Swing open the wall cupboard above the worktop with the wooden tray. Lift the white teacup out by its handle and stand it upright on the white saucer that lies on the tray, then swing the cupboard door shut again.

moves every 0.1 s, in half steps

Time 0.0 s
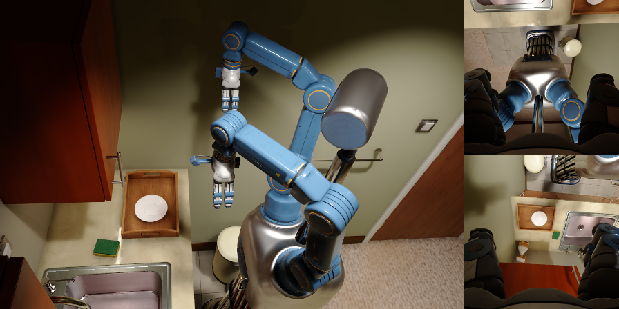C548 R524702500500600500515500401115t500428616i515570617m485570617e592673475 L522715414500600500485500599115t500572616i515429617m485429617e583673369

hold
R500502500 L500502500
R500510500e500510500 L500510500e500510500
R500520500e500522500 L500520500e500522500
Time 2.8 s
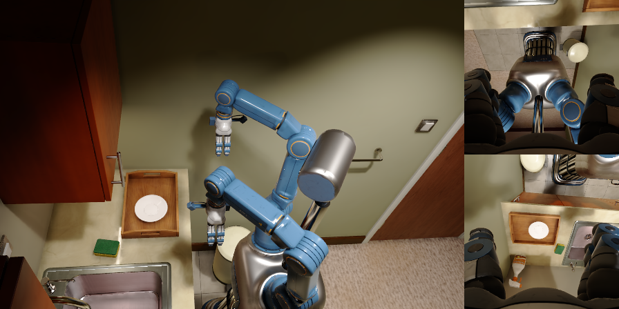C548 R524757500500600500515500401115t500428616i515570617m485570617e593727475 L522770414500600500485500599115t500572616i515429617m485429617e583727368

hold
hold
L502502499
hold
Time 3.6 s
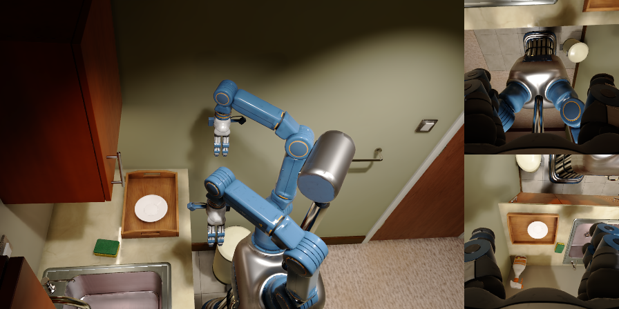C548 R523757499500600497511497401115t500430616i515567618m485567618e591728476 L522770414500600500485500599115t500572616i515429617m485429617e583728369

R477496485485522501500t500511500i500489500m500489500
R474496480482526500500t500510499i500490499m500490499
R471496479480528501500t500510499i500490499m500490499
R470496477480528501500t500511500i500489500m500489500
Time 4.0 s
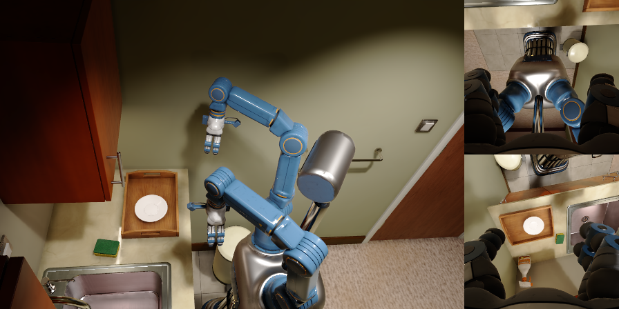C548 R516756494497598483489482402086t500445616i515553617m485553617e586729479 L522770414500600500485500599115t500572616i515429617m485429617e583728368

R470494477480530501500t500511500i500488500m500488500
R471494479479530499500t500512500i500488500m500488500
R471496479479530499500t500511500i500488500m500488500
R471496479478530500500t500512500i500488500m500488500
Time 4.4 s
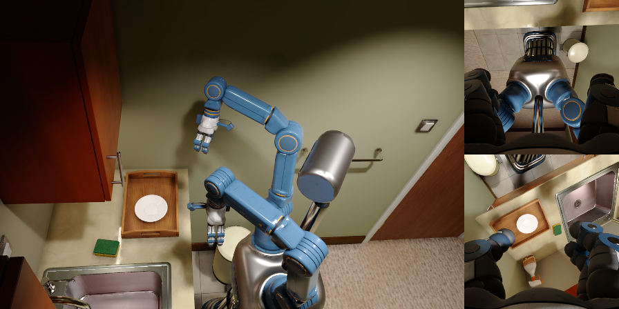C548 R509755489492595469467468411061t500457616i515541617m485541617e582730481 L522770414500600500485500599115t500572616i515429617m485429617e583728368

R474496480478530500500t500512500i500488500m500488500
R474496480479528499500t500512500i500488500m500488500
R474496480479528499500t500503499i500498499m500498499
R474496480479530499500t500508497i500493498m500493498
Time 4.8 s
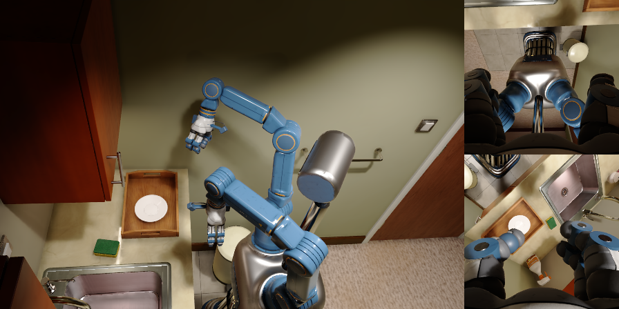C548 R503754484484589456449455427042t500467616i515531617m485531617e581730483 L522770414500600500485500599115t500572616i515429617m485429617e583728369

R476496479479530497500t500504500i500496500m500496500
R476496479479530497500t500506498i500495499m500495499
R476496479479528499500t500510497i500492498m500492498
R476496479479528499500t500500501i500500501m500500501
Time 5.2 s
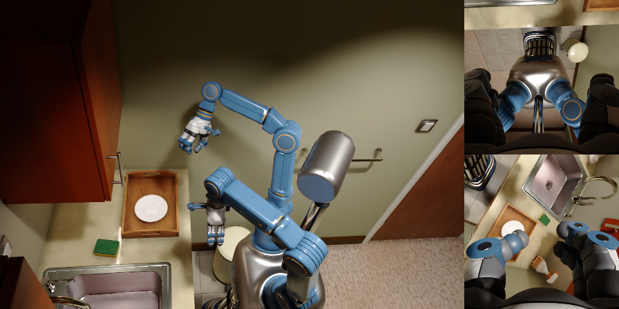C548 R498753480475581447434446449028t500475614i515525616m485525616e581730483 L522770414500600500485500599115t500572616i515429617m485429617e583728369

R476496479479530497500t500503499i500497499m500497499
R476494479479530497500t500496502i500502501m500502501
R477494481479528497500i500501501m500501501
R476494479479528497500
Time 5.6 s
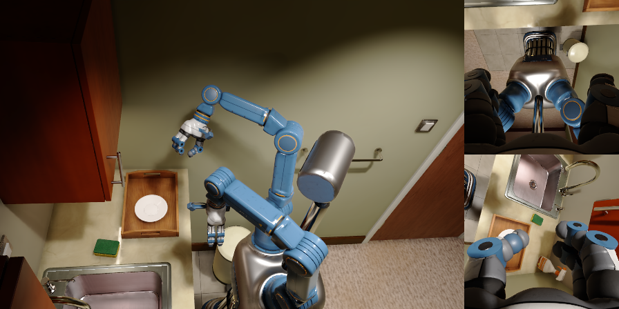C548 R492752475464572441423441475031t500473615i515526617m485526617e583730481 L522770414500600500485500599115t500572616i515429617m485429617e583728369

R476496479478530496500t500499501
R476494479476528497500
R476494479479528497500
R475494477479528497500e509496482
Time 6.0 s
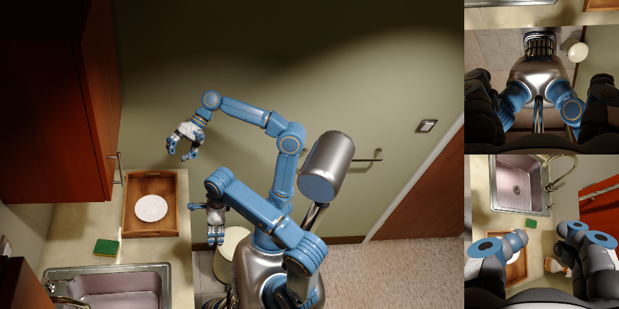C548 R487751471454564439419441499032t500472616i515527618m485527618e584729480 L522770414500600500485500599115t500572616i515429617m485429617e583728369

R476492474478528496500
R477492476478528496500
R475492477478528496500
R474492475478528496500
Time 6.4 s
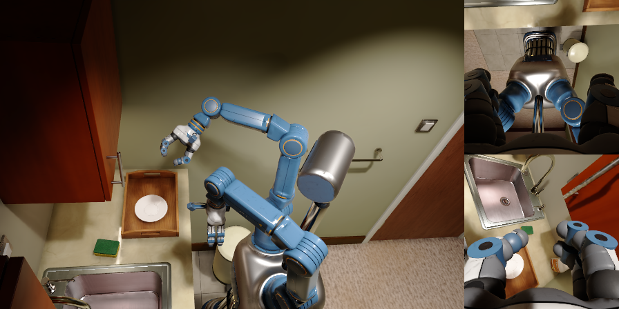C548 R481750465441555440420447530032t500472616i515527618m485527618e586728477 L522770414500600500485500599115t500572616i515429617m485429617e583728369

R474492475478528496500
R473492473478528496500
R473490473475528495500
R470490473475528495500
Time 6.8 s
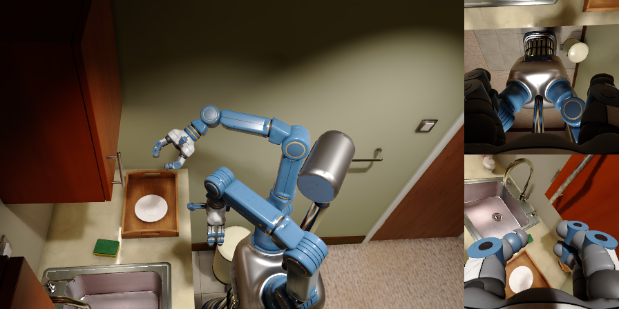C548 R474748459431546445428459555032t500472616i515527618m485527618e588728474 L522770414500600500485500599115t500572616i515429617m485429617e583728369

R470490473478528496500
R468490472478528496500
R468490472478526496500
R465490471478526496500e487498488
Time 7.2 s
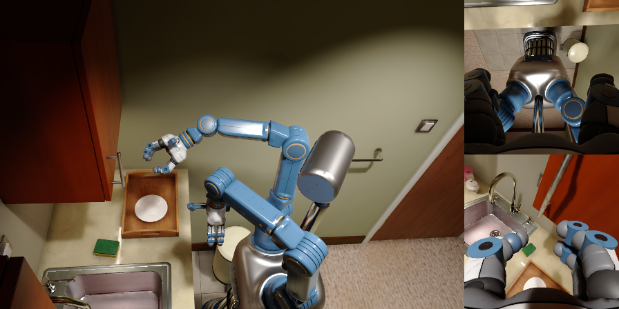C548 R467746452422540452440473575032t500472616i515527618m485527618e587728473 L522770414500600500485500599115t500572616i515429617m485429617e583728369

R460488469478528496500e483498484
R454488467477528494500
R451490466477528494500
R446490469480526497500
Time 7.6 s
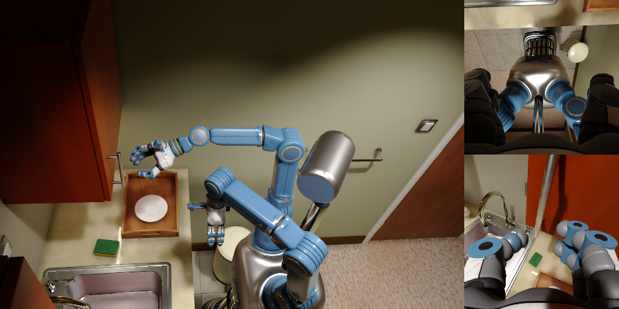C548 R456743445414537463457489590032t500472616i515527618m485527618e581727470 L522770414500600500485500599115t500572616i515429617m485429617e583728369

R444490470483522497500
R448492473486518498500
R452496477490512498500
R465498484495506498500
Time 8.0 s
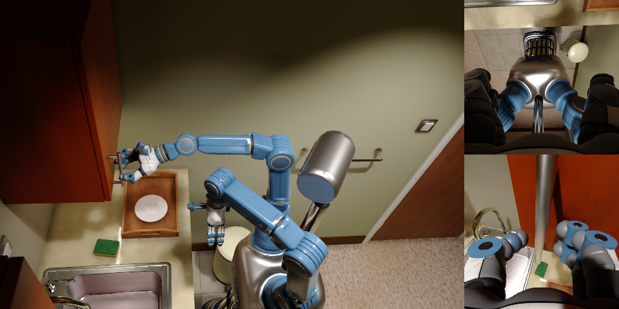C548 R445742439411535470468499595032t500472616i515527618m485527618e571728460 L522770414500600500485500599115t500572616i515429617m485429617e583728369

R478500493497504499500
R490500498
hold
hold
hold
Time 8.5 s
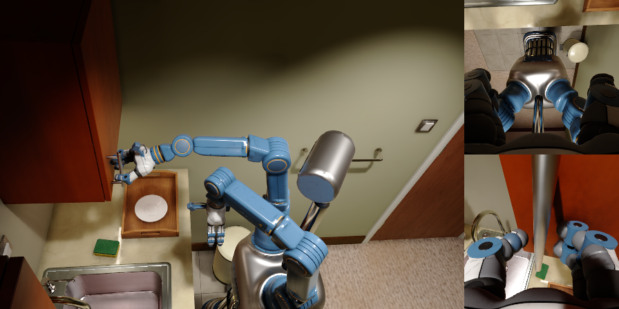C548 R443742439411535471469500595032t500472616i515527618m485527618e569728457 L522770414500600500485500599115t500572616i515429617m485429617e583728369

Rt500502500i500497500m500497500
Rt500505500i500495500m500495500
Ri500495500m500495500
Rt500505500i500494500m500494500
Rt500505500i500494500m500494500
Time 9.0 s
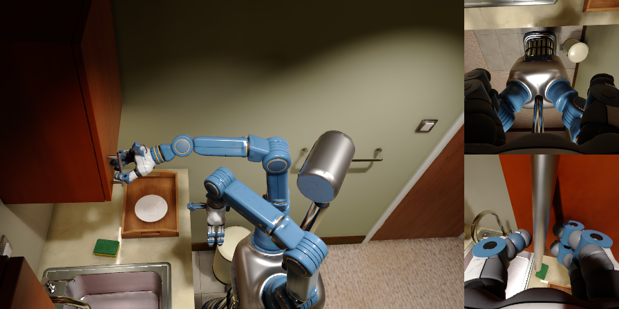C548 R443742439411535471469500595022t500477616i515522618m485522618e569728458 L522770414500600500485500599115t500572616i515429617m485429617e583728369

Rt500505500i500494500m500494500
Rt500505500i500494500m500494500
Rt500505500i500494500m500494500
Rt500505500i500493502m500493502
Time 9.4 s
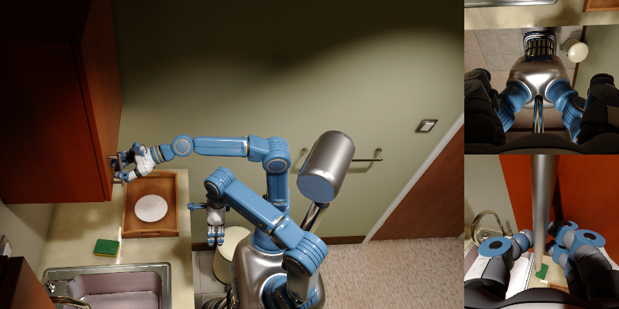C548 R443742439411535471469500595011t500482616i515516618m485516618e569728458 L522770414500600500485500599115t500572616i515429617m485429617e583728369

Rt500505500i500492502m500492502
Rt500505500i500492500m500492500
Rt500506500i500492498m500492498
Rt500503498i500496498m500496498
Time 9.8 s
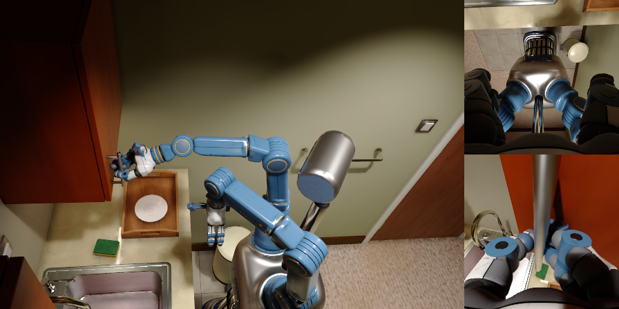C548 R443742439411535471469500595000t500487617i515509620m485509620e569728458 L522770414500600500485500599115t500572616i515429617m485429617e583728369

Rt500508494i500493496m500492496
Rt500512490i500489493m500488492
Rt500513490i500490493m500488492
R504498503i500491494m500488492
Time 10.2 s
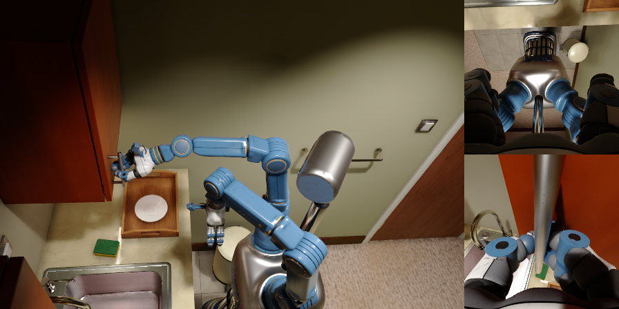C548 R442743438411535471469499595000t500491613i516502615m485506618e568728457 L522770414500600500485500599115t500572616i515429617m485429617e583728369

R514496506498500501500
R525496510498498501500
R539496511498496501500
R550496515498494501500
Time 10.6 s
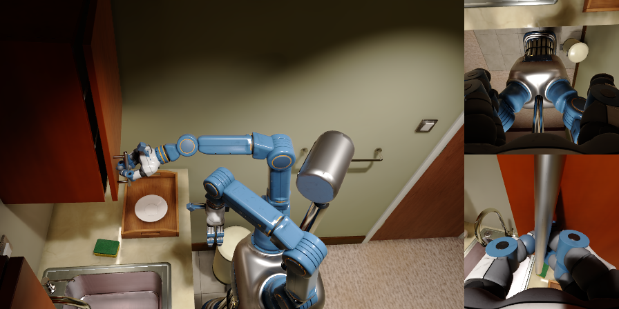C548 R448743439411534469467500594000t500491613i516501615m485506618e573728461 L522770414500600500485500599115t500572616i515429617m485429617e583728369

R562496520500492500500e552494532
R569498525500492500500i499493495e561496514
R577498532498492501500t500509494e571498507
R586498541498492501500i499494496
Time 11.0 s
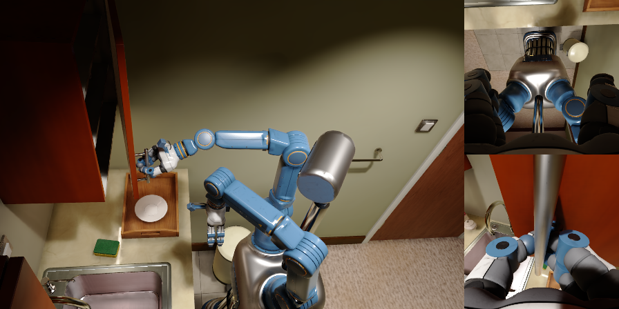C548 R463743445413534464461500592000t500492612i516501615m484504616e586727466 L522770414500600500485500599115t500572616i515429617m485429617e583728369

R593498549498492501500
R593498556498494501500m501493495
R592498561500494500500m501493496
R587500566500494500500e563514479
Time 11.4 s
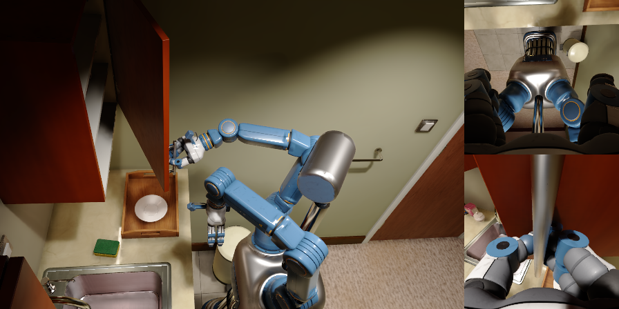C548 R484742457415532459456499590000t500492612i516501615m484504616e604729465 L522770414500600500485500599115t500572616i515429617m485429617e583728369

R583500570
R581500575499496498500
R577498580
R571500583
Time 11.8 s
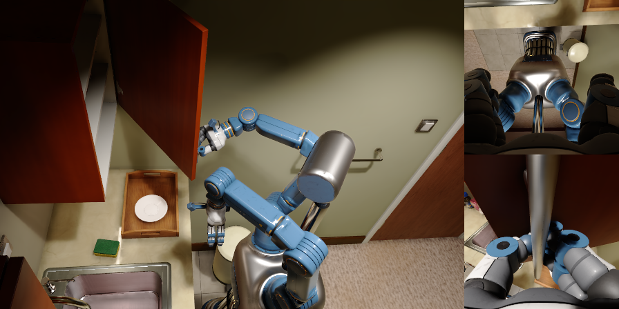C548 R502742473416532457454500589000t500492612i516501615m484503616e615732462 L522770414500600500485500599115t500572616i515429617m485429617e583728369

R568500584m501493496
R563500589
R560500591500500500500e499500512
R554498593500502500500
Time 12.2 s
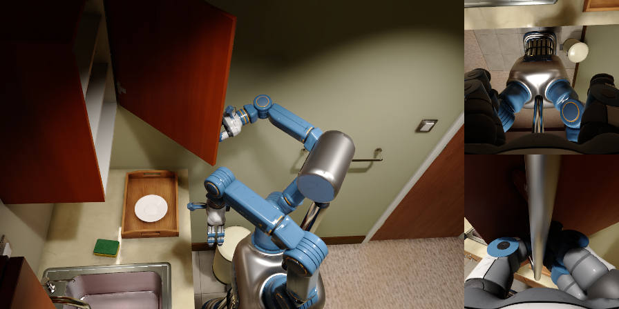C548 R515742493416532457455500589000t500493612i516501615m484502616e618733464 L522770414500600500485500599115t500572616i515429617m485429617e583728369

R549498596t500509493m500492494
R545500596502504499500
R539500599502506499500m501492495
R533500600500506500500
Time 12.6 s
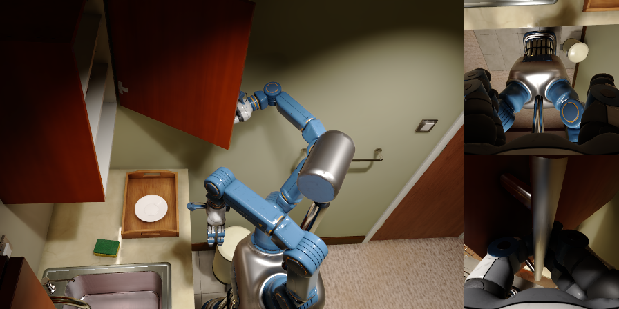C548 R525742515414532460458500591000t500493611i517501615m484502616e614732471 L522770414500600500485500599115t500572616i515429617m485429617e583728368

R527500592500506500500
R520500579500506500500
R516498562e463496528
R510498542500504500500i498494496
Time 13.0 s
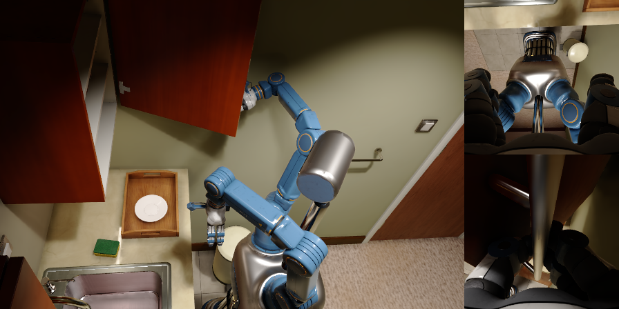C548 R528742530413532462460500592000t500494611i517501615m484502617e606732480 L522770414500600500485500599115t500572616i515429617m485429617e583728368

R506498524
R503498510
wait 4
R503498501
hold
hold
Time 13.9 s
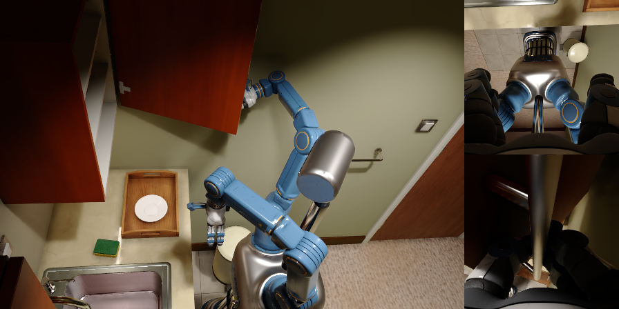C548 R529742533413532463461500592000t500494611i517501615m484502617e604732481 L522770414500600500485500599115t500572616i515429617m485429617e583728369

R502498504t500506495i499495497m501493495
R501498506t500502498i500498499m500497498
R504498507t500499500i500501499m500501500
R507498505t500499500i499504498m500503497
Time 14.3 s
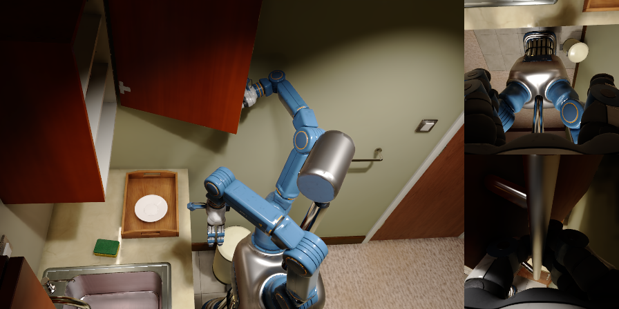C548 R529742535413532463461500592000t500492612i518501615m483503617e603732482 L522770414500600500485500599115t500572616i515429617m485429617e583728369

R517498503t500499500m501503498
R527498504t500498500i499505499m501503497
R536498509t500494500i499508500m501508500
R540498513t500490502i499509502m500511501
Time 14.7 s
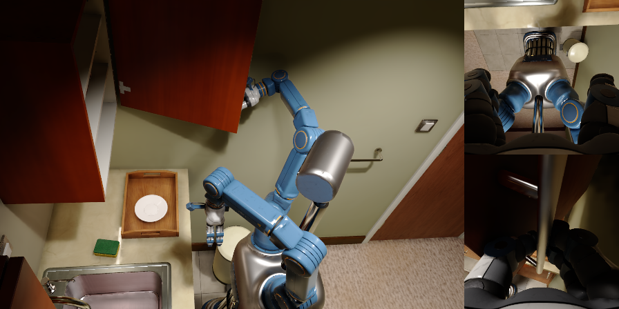C548 R532742535413532463461500592000t500489613i517505613m485511617e603732482 L521770414500600500485500599115t500572616i515429617m485429617e583728369

R541498515t500489502i499511503m499511500
R540498513t500490502i498510503m499507499
R527498509t500495502i497506501m499505499
Rt500499501m500501500
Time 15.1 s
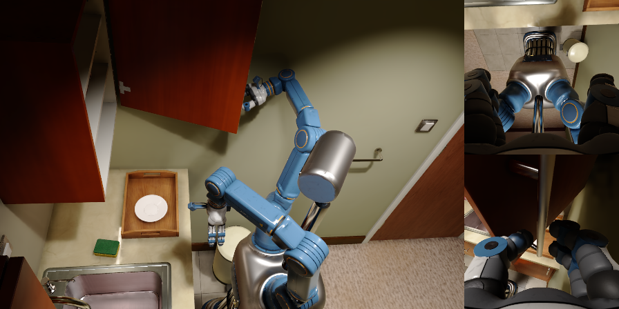C548 R539742538413532464462500592018t500478615i516518617m485520617e603732483 L523770414500600500485500599115t500572616i515429617m485429617e583728369

Ri499501500m500498500
R497500499t500502500
Rm500498500
hold
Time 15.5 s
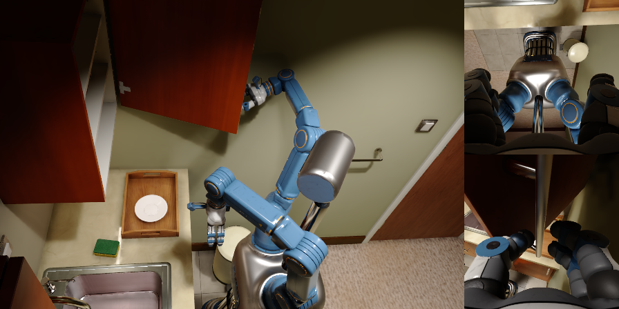C548 R538742538413532464462500592017t500480616i515519617m485519617e603732483 L522770414500600500485500599115t500572616i515429617m485429617e583728369

hold
R500500500
hold
hold
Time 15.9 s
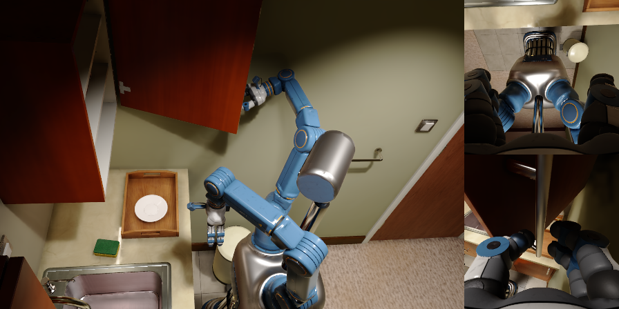C548 R538742538413532464462500592017t500480616i515519617m485519617e604732483 L522770414500600500485500599115t500572616i515429617m485429617e583728369

R516500496501500497500t500497500i500503500m500503500
R533502490t500491500i500508500m500509500
R551504481500498496500t500486500i500514500m500514500
R566508471499494494500t500483500i500518500m500518500
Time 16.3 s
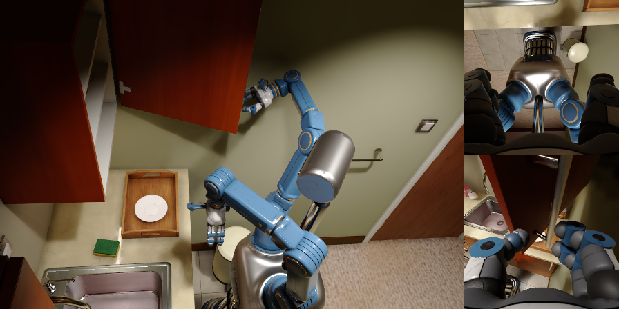C548 R547743535414535463461501592033t500472616i515527617m485527617e607732480 L522770414500600500485500599115t500572616i515429617m485429617e583728369

R568514461498490496500t500480500i500520500m500520500
R559518452497486499500t500479500i500520500m500521500
R544524446497482504500t500479500i500521500m500521500e564522481
R532530439497478508500t500480500i500521500m500520500e581534488
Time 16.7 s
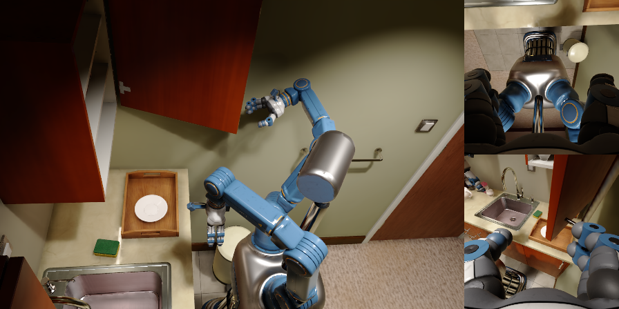C548 R558748524418533452450502587076t500449617i515548618m485548618e618735475 L522770414500600500485500599115t500572616i515429617m485429617e583728369

R520534434501476515500t500480500i500520500m500521500e569532485
R508536431506476521500t500483500i500517500m500517500
R492536428506478524500
R481534427506480526500
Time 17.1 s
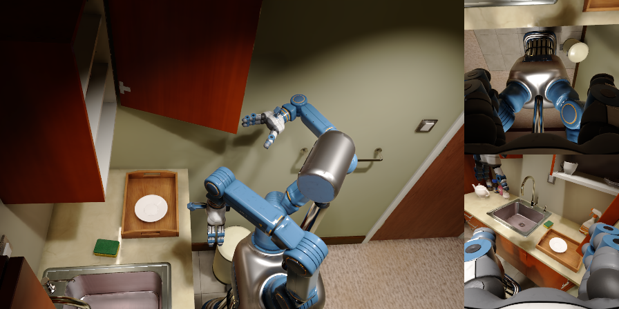C548 R559756508423521440437489577115t500430617i515567618m485567618e631741471 L522770414500600500485500599115t500572616i515429617m485429617e583728369

R469530426507482528500t500497499i500504500m500504500
R456526426506486526500i500503499
R440520427505494522500
R428514429505498518500
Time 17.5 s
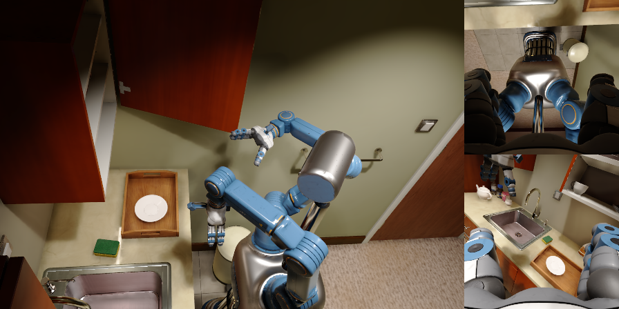C548 R548761492426510434434473570115t500429616i515570618m485571618e637745469 L522770414500600500485500599115t500572616i515429617m485429617e583728369

R418508436504502512500
R414502445501506506500e480484501
R410496452498510501500
R406494456499512498500
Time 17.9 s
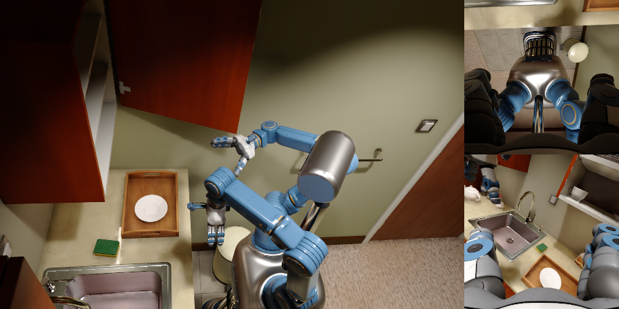C548 R528762479422508437438470573115t500428616i515571617m485571618e634743470 L522770414500600500485500599115t500572616i515429617m485429617e583728369

R403492460498510496500
R401488465495510494500
R400488470495510494500
R399488473496508493500
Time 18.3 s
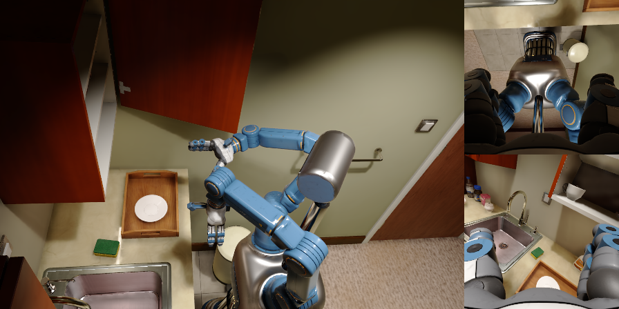C548 R507760471419510442442474577115t500428616i515571617m485571618e623737475 L522770414500600500485500599115t500572616i515429617m485429617e583728368

R397488474494506492500
R397488478494504492500
R394488482494504492500
R393488485494502492500
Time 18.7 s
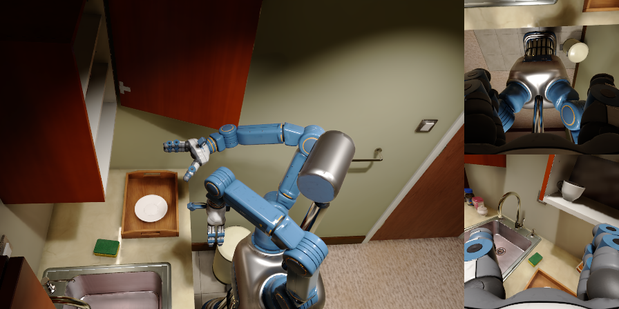C548 R484758466419513443442481579115t500428616i515571617m485571618e605732483 L522770414500600500485500599115t500572616i515429617m485429617e583728368

R393488485492500493500
R394490487492498493500
R394490491494498492500
R393490492494496492500
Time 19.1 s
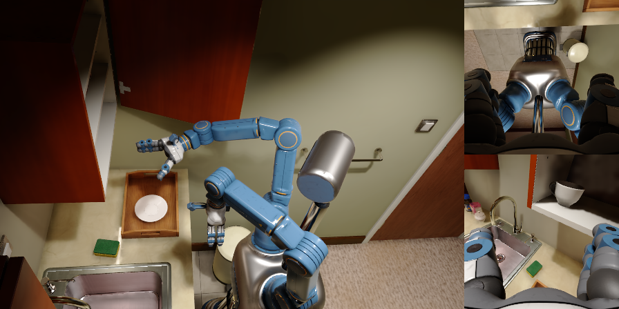C548 R464756463421515441440488579115t500428616i515571617m485571618e583731487 L522770414500600500485500599115t500572616i515429617m485429617e583728368

R392492495492494493500
R392494495493492495500
R395496497495492494500
R401496499495492494500
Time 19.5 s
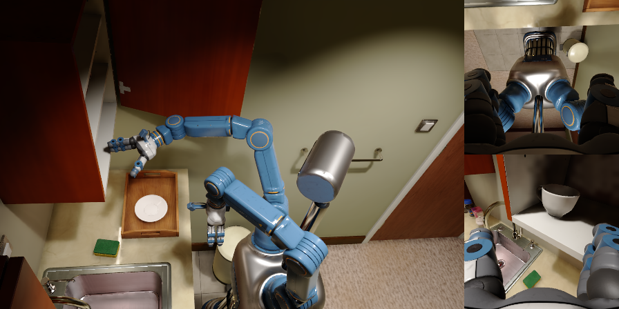C548 R438755462426517435433495574115t500428616i515571617m485571618e558737489 L522770414500600500485500599115t500572616i515429617m485429617e583728368

R419496499494492496500
R439498500495494496500
R456498502496496497500
R467498501497496499500
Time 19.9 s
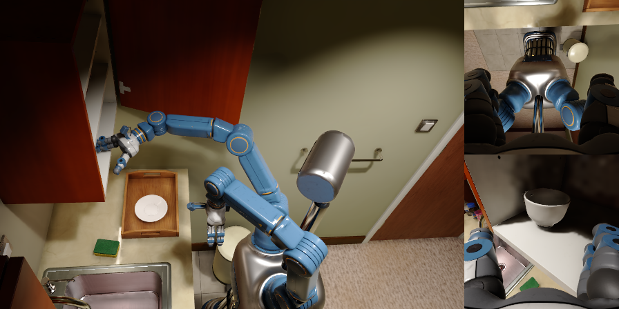C548 R425755461430517431430500571115t500428616i515571617m485571618e541745488 L522770414500600500485500599115t500572616i515429617m485429617e583728368

R480498501
hold
hold
hold
